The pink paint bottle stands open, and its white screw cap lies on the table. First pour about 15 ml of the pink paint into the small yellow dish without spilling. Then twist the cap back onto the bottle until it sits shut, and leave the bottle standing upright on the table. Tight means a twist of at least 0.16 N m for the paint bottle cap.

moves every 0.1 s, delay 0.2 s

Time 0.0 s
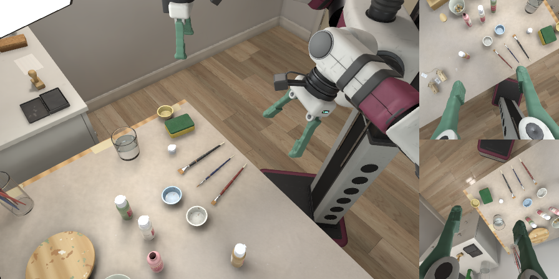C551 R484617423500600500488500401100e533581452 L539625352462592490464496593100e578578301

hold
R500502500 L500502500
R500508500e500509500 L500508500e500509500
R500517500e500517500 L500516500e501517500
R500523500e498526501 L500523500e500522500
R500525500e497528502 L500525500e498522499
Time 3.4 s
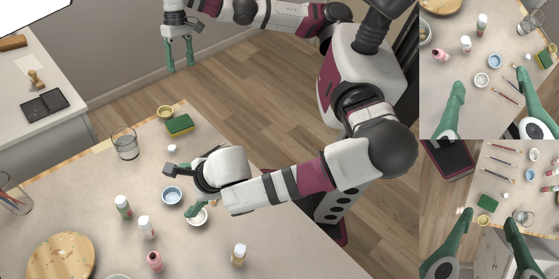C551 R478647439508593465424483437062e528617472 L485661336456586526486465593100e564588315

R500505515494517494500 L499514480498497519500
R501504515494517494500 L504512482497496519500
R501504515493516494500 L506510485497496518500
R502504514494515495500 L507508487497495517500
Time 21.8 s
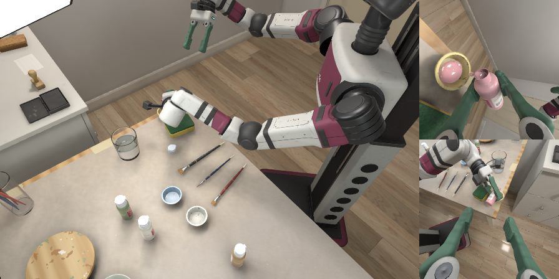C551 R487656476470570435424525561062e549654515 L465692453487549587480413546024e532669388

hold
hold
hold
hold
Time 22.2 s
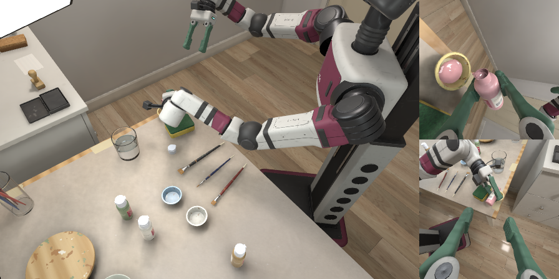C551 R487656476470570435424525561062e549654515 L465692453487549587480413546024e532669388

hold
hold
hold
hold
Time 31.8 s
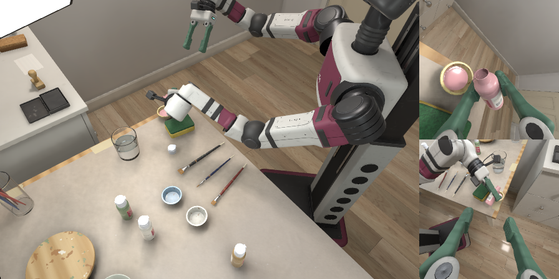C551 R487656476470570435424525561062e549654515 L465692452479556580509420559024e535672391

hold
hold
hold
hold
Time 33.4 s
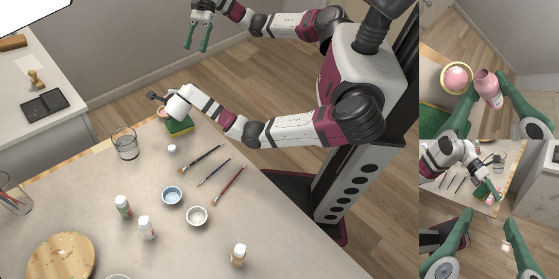C551 R487656476470570435424525561062e549654515 L465692452479556580509420559024e535672391

hold
hold
hold
hold
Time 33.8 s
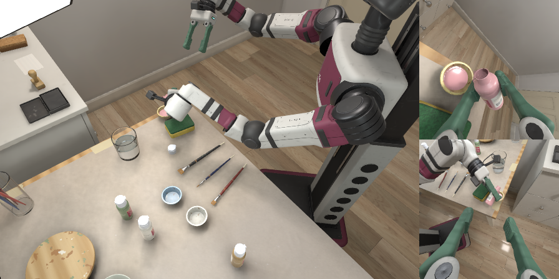C551 R487656476470570435424525561062e549654515 L465692452479556580509420559024e535672391

hold
hold
hold
hold
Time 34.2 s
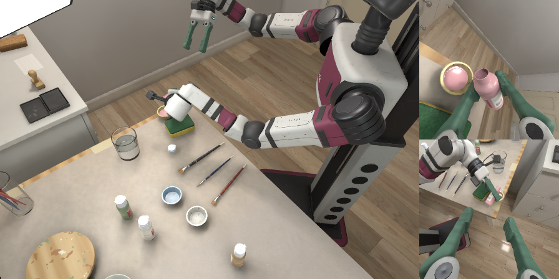C551 R487656476470570435424525561062e549654515 L465692452479556580509420559024e535672391

hold
L500499500499500502500
R500500499 L500498499498500504500
R498500497 L499497499497501507500
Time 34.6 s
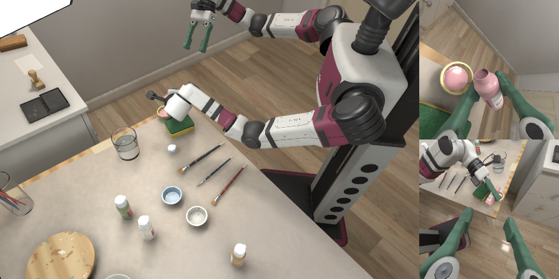C551 R487656476470570435424525561062e549654515 L465692452479556580509420559024e535672391

R496501493499500500500 L498494498496502510500
R492503487498500501500 L497489496494501512500
R487505481497500501500 L495484495493500513500
R484506476496500501500 L492477493493499514500
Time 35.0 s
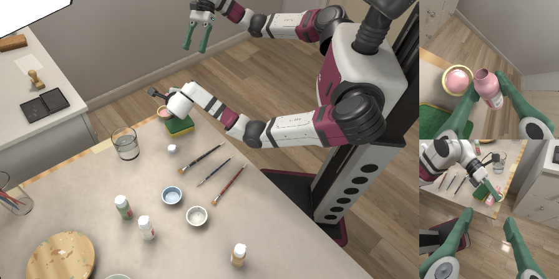C551 R486656475470569434424525561062e548655514 L465690451475557578519424562024e537673392

R482507472496500501500 L490471491493498514500
R480507470495500502500 L488467490493497513500
R481507471495501502500 L487464489493496513500
R483506475496501502500 L489467489494496511500
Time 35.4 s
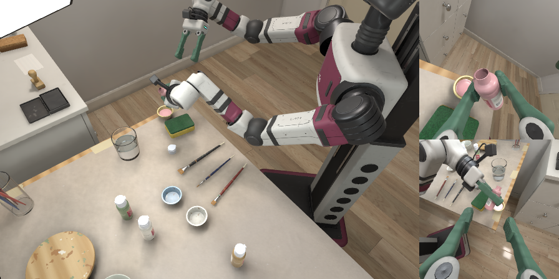C551 R479659464470565430424527559062e544657506 L461681448461558571533436570024e538673395

R486504479497500502500 L491472492495497509500
R491503485498500501500 L494480494496498507500
R495502491 L496488496498499504500
R498501497 L498494499
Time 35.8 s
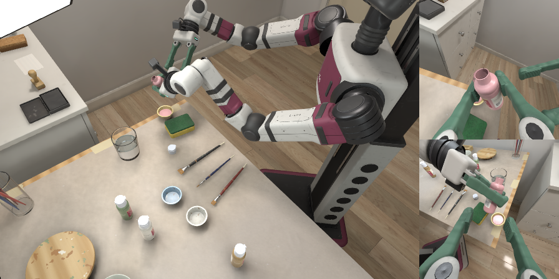C551 R471662453468560426423529557062e540658498 L456666444448557564539449577024e535668396

R499500499 L500498500500500501500
hold
R500499500499500500500
hold
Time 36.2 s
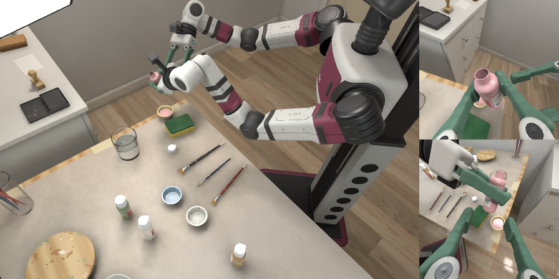C551 R469662451468559426423530557062e539658496 L455663443445556562540453578024e534667396

hold
hold
hold
hold
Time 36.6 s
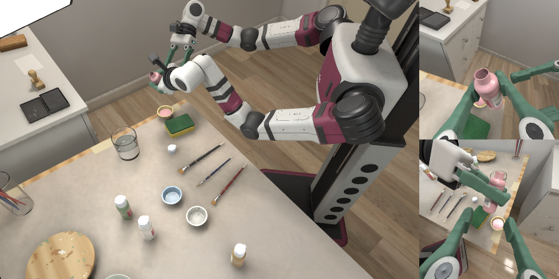C551 R469662451468559426423530557062e539658496 L455663443445556562540453578024e535668397

hold
hold
hold
hold
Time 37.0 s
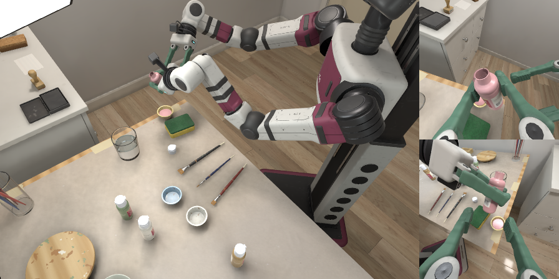C551 R469662451468559426423530557062e539658496 L455663443445556562540453578024e535668397

R499502497
R498504494500500501488
R496506489
R493509484
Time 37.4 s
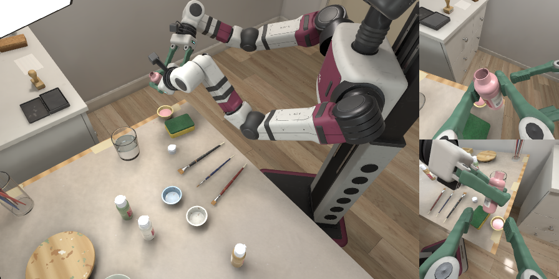C551 R469663450468559426423530557062e539658496 L455663443445556562540453578024e535668397

R491511480
R491512479
R492511482
R494508486
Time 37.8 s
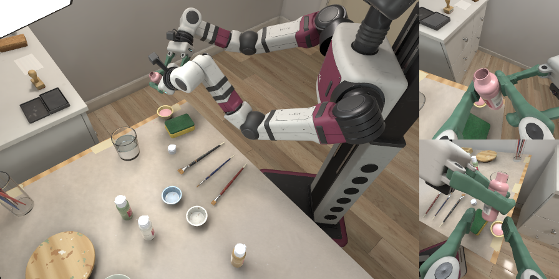C551 R466666444468558425423530556050e538659491 L455663443445556562540453578024e535668397

R496505491
R497503495
R498501498
R500500499
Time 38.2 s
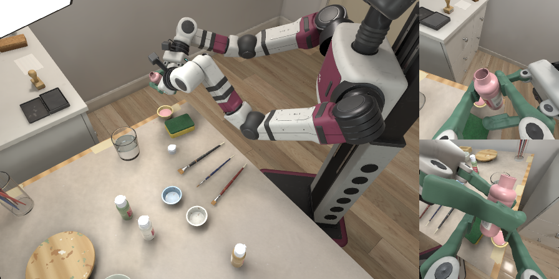C551 R463670437468558425423530556050e536659486 L455663443445556562540453578024e535668397

hold
R501500500500500500467
hold
hold
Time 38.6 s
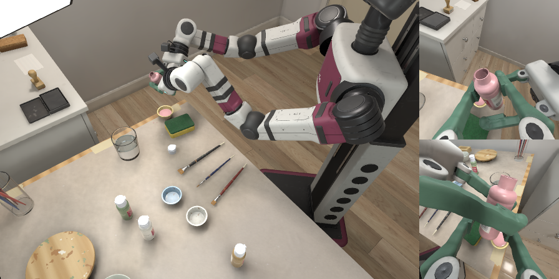C551 R463671436468558426423529557050e536659485 L455663443445556562540453578024e535668397

hold
hold
hold
hold
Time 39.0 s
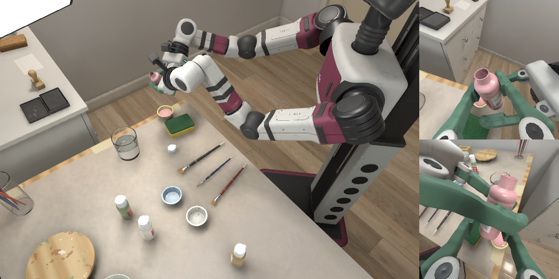C551 R463671436468558426423529557041e536659485 L455663443445556562540453578024e535668396

hold
hold
hold
hold
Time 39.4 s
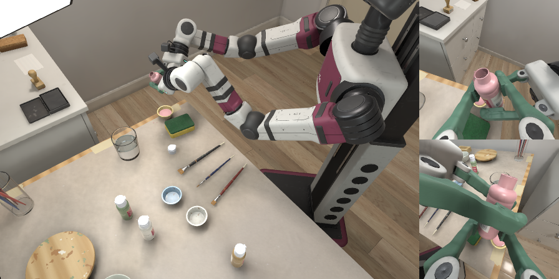C551 R463671437468558426423529557025e536659485 L455663443445556562540452578024e535668396

hold
hold
hold
L500500500500500500522
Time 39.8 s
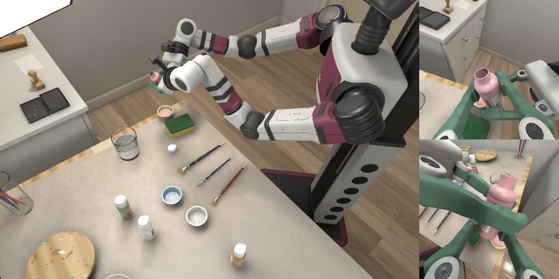C551 R463671437468558426423529557024e536659485 L455663443445556562540452578024e535668396

hold
hold
hold
hold
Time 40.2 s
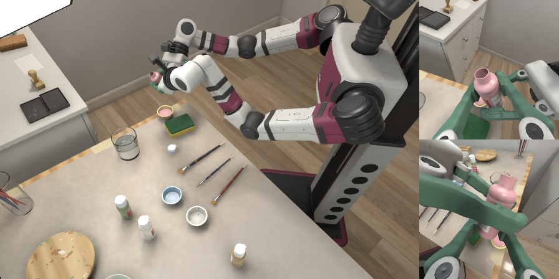C551 R463671436468558425423530557024e536659485 L455663442445556562540452578026e535667396

hold
L501499499500500500475
L503497497
L507493492
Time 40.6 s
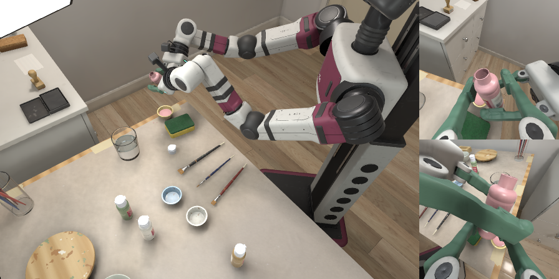C551 R463671436468558426423529557024e536659485 L455663443445556562540452578046e535667396

L511489487
L514486482500499499515
L516486477500497498500
L516488472500494496500
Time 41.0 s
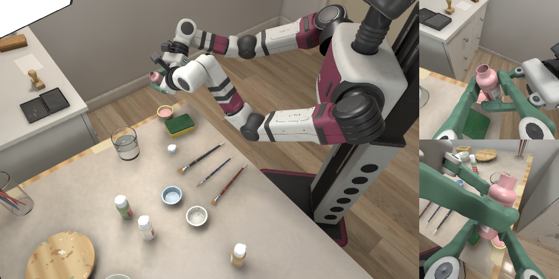C551 R463671436468558425422529556024e536659485 L458660439445556562540452578032e535669395

L513495471500491494500
L508505475500489492500
L505512477499487490500
L504518478499486489500
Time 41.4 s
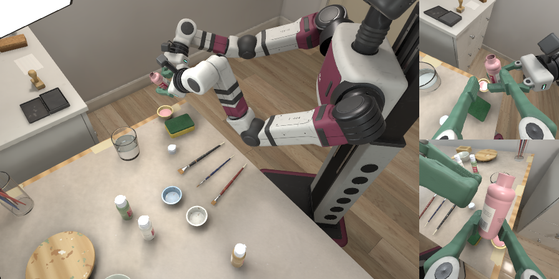C551 R463671436468558425423530557024e536659485 L464656429443558558531450581045e535671392

L504521480499486489500
L503523482499486490500
L503524483499486490500
L503524483498486489500
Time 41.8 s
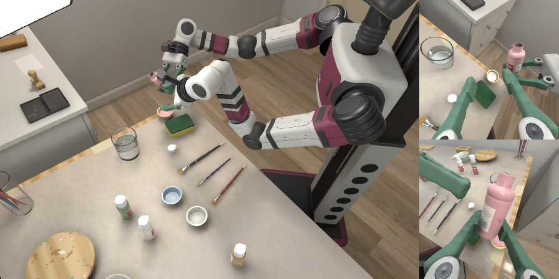C551 R463671437468558426423529557024e536659485 L466663419442568545506448585052e537673391

L503524483498486490500
L504525484499486490500
L505524484499486490500
L505524483498486490500
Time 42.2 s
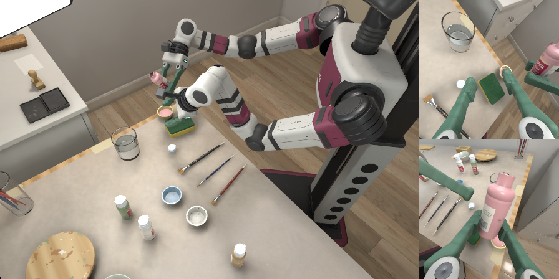C551 R463671437468558426423529557024e536659485 L467674411445577531479451585052e539676391

L504524484498486490500
L504523485499487491500
L504520487499489492500
L504515490499491494500
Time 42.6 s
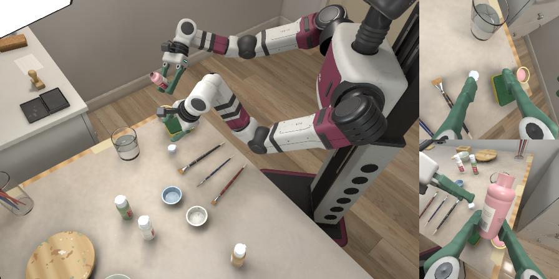C551 R463671436468558426423529557024e536659485 L469685404452586519454458578052e541678390

L503509493499494496500
L501505497499497498500
L500502499
hold
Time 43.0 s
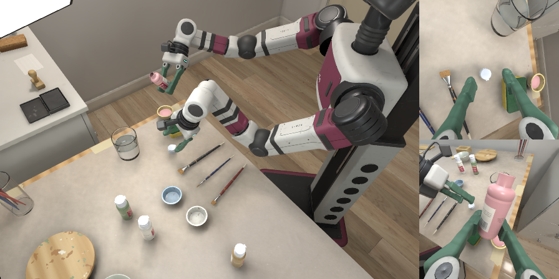C551 R463671436468558426423529557024e536659485 L471692400459590512440464571052e542679389

hold
L500500500500500498500
L500501500499500496494
L499504500498499492500
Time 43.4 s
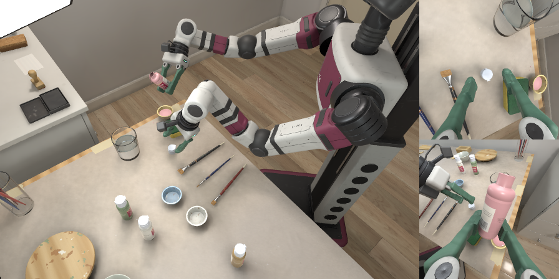C551 R463671436468558426423529557024e536659485 L471693399459591511439464571052e542679389

L498506500498499488500
L498507501497499486500
L498508500496498484500
L498508500496498484500
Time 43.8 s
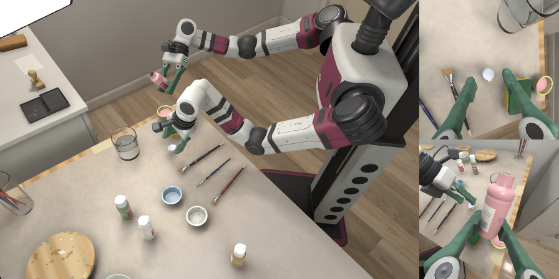C551 R463671436467558426423529557024e536659485 L470694399470595508435474571051e537675388

L498508500497499486500
L499510500498499490500
L500512500499499494500
L500513500500500497500
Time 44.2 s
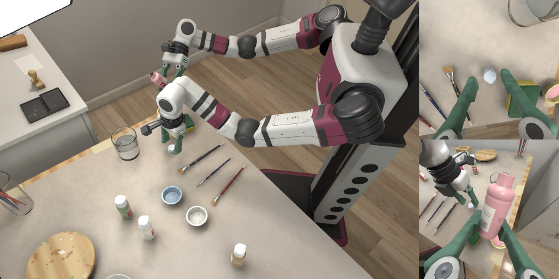C551 R463671437467558426423529557024e536659485 L469698400494600502429495570046e529665388

L500511500
L500508500
L500505500
hold
